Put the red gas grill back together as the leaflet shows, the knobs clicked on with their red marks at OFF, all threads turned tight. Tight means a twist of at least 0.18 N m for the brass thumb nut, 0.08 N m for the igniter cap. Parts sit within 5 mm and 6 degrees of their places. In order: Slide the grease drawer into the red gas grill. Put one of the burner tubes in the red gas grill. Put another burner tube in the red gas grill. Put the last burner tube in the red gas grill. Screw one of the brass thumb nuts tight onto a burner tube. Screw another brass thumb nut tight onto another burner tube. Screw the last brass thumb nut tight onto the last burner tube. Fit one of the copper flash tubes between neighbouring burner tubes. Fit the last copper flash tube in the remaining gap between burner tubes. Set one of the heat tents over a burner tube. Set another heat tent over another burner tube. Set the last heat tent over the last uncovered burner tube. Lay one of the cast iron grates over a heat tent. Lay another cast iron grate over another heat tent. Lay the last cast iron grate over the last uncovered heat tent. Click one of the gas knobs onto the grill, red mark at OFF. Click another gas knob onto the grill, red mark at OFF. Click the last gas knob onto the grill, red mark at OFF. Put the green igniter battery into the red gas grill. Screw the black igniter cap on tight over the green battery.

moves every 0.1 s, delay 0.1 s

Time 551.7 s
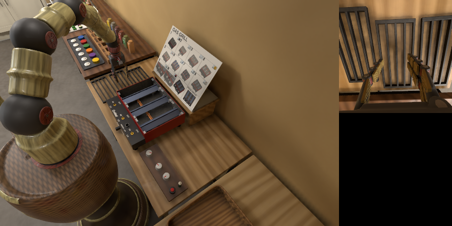C552 R417725508500600500415500447069e407580434

hold
R499501497
R498504496
R497506495
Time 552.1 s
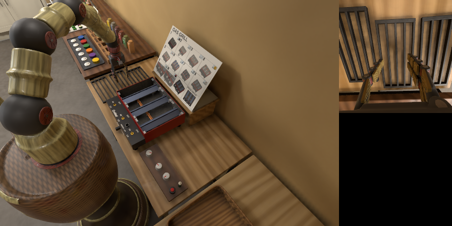C552 R417725508500600500415500447069e407580434

R499506497
R500509498
R500512499
R500512499
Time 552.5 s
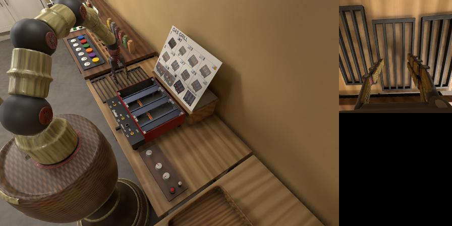C552 R416728507500600500415500447069e407582435

R500509498
R500505498
R500502498501500500482
hold
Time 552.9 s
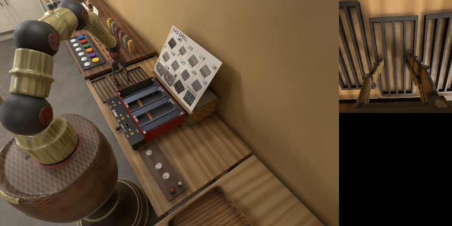C552 R416733507500600500415500447069e407586436

R500499499500500500500
R500498499
hold
hold
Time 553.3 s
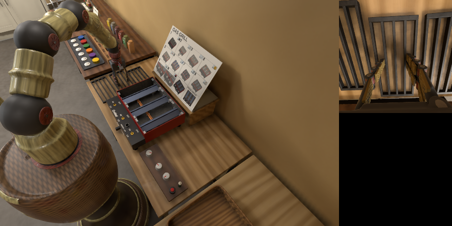C552 R416734507500600500415500447061e407587436

hold
hold
hold
hold
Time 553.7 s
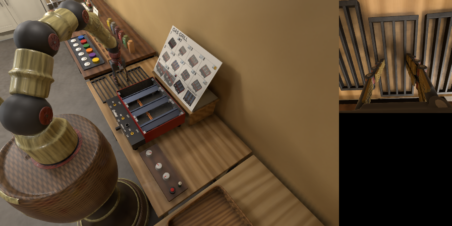C552 R416734507500600500415500447061e407586436

R500486499
R500473498500501500500
R500453500501507500500
R501438498501514500500
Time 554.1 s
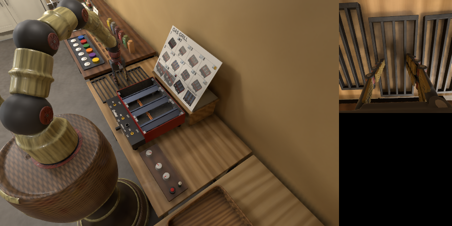C552 R416731507500600499415500448061e407584435

R506435491501521500500
R512440483500526501500
R518450475500529501500
R522456471500530501500
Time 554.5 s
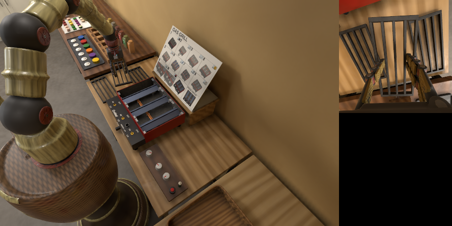C552 R418709504500600500404500472061e408566428

R524463467500531500500
R525468465499531500500
R526473463499531500500
R528476462500531500500
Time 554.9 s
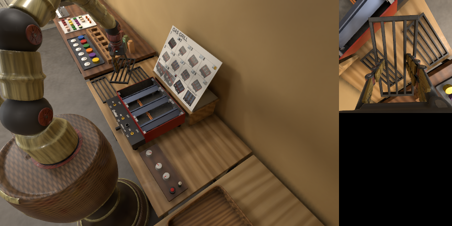C552 R427695492500600500401500515061e412551417

R529484459500531500500
R530491457500530500500
R531499456500530500500
R532503456500528500500
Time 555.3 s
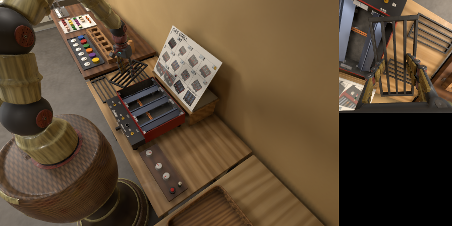C552 R439690476500600500417500555061e417543407

R529507460500524500500
R524508465499519500500
R517509475499513500500
R510508485500508499500
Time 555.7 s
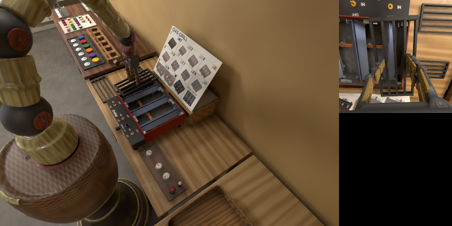C552 R450694461499600500441499581061e424541401

R504505493
R501500497500501499500
hold
hold
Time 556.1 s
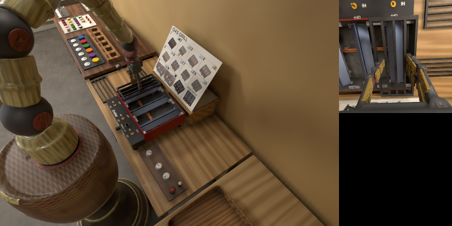C552 R453697457500600500447500585061e426542401

hold
hold
R499501498
R499506499
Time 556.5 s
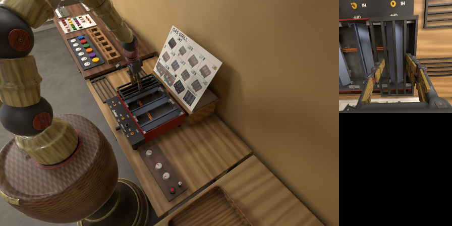C552 R453697457500600500447500585061e426542401

R499507498
R500503499501500500500
R500499499
hold
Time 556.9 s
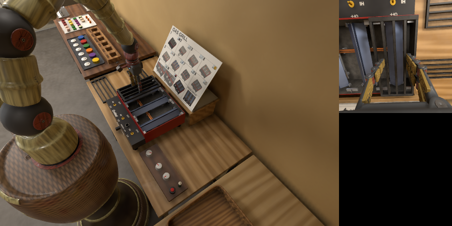C552 R453701457500600500447500585061e427545403

hold
hold
R500501499
R500506499
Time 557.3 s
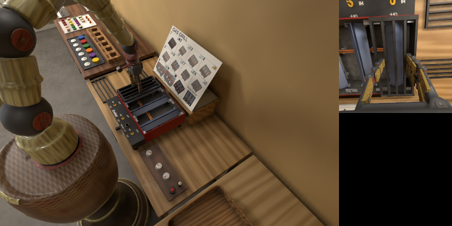C552 R453701457500600500447500585061e427545403

R500508498
R500504499
R500500498
R500498498
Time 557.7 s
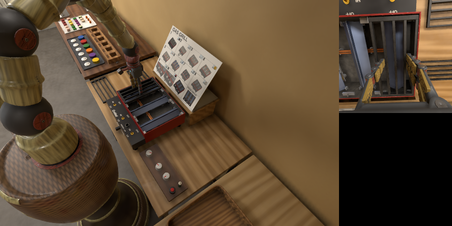C552 R453705458500600500447500585061e428547405

R500498498
hold
hold
R500500498501500500510
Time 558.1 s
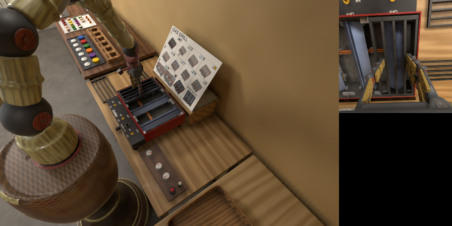C552 R453705458500600500447500585061e428548405

R500500498501500500507
hold
hold
hold
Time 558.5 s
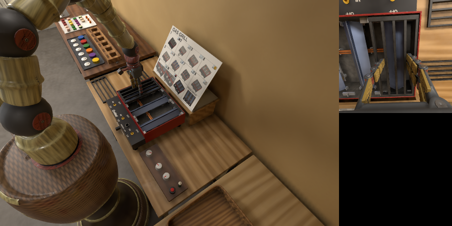C552 R453706458500600500447500585067e428548405

hold
hold
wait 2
R499489498
R499478499500499500500
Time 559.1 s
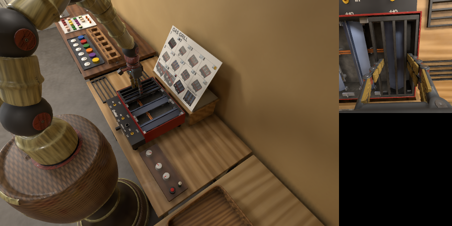C552 R453706457500600500447500585068e428548405

R500468504500498500500
R500467509500496500500
R499475521500490500500
R498487533500483500500
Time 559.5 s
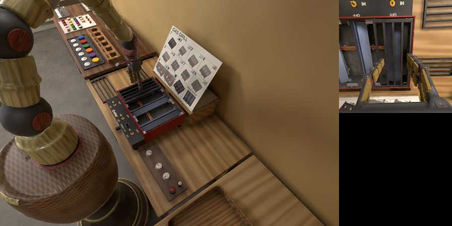C552 R453694460501600501444500583068e426542401

R497503546499473500500
R498512555500465500500
R497520556500459500500
R497523554501456500500
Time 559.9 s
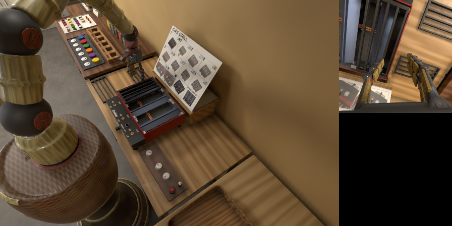C552 R452697479500600499416500555068e425549410

R497525551501455500500
R497527550501455500500
R497529550501457500500
R497532548502459500500
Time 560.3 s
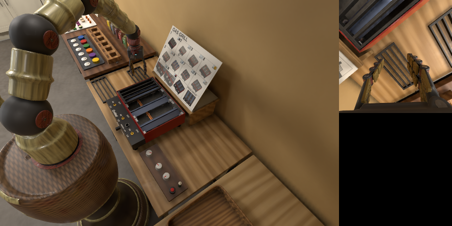C552 R450708501500600499400500496068e425566424

R498532542502466500500
R498530532502473500500
R499524520502482499500
R500518510502488499500
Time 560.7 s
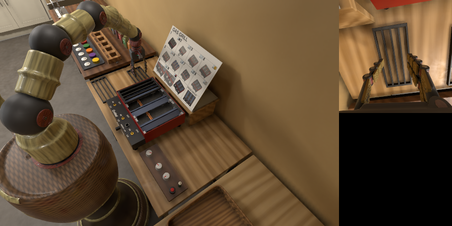C552 R449721517499600499412499453068e425586434

R500509503
R500501499501498500500
hold
hold
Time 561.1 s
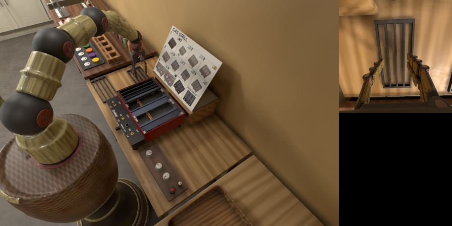C552 R449725518500600499416500447068e425593436

hold
R500501498
R499504498501501500500
R499506498
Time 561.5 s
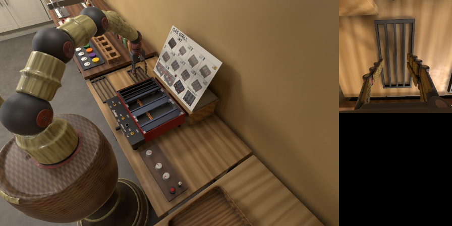C552 R449725518500600500415500447068e425593436

R499506498
R500508498500500500500
R500512498
R500512498
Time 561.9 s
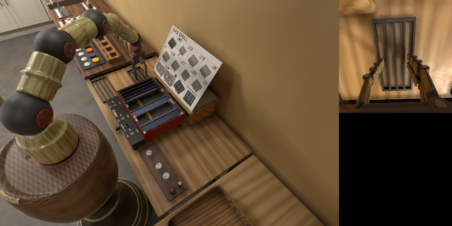C552 R449729518500600500415500447068e425595437

R500510498
R500505499
R499503498500500500483
hold
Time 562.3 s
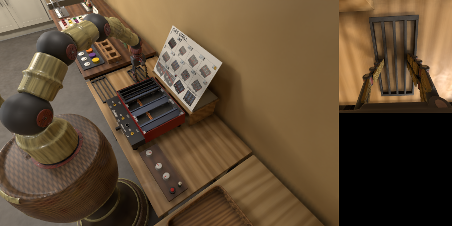C552 R449734518500600500415500447068e425599437

hold
hold
hold
hold
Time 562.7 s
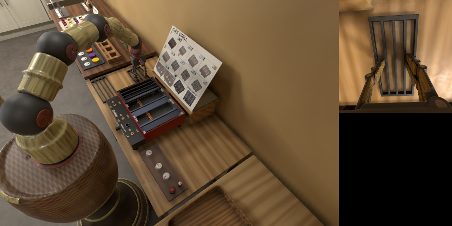C552 R449734518500600500415500447061e425600437

hold
hold
hold
hold
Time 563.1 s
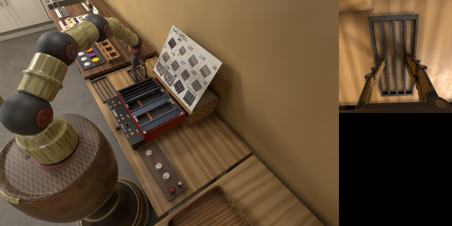C552 R449734518500600500415500447061e425600437

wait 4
R500497498
hold
hold
R499490498500502500500
R497481500500504500500
R492469505501507500500
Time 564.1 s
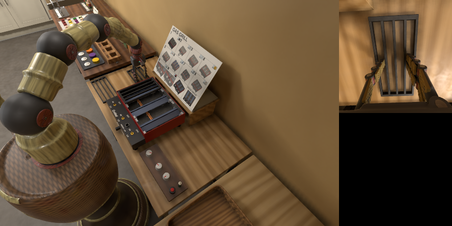C552 R449734518500600499415500448061e425599437

R486459509501509500500
R480449505501513500500
R478443499500516500500
R481442485500518500500
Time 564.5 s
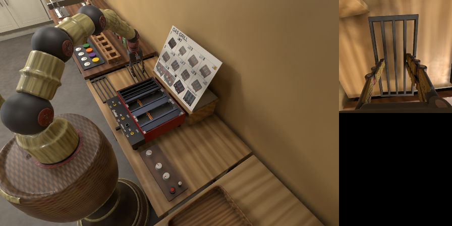C552 R444721520500600500408500460061e421589436

R486448471500519501500
R494456458500521501500
R501463452500522501500
R506470447499522501500
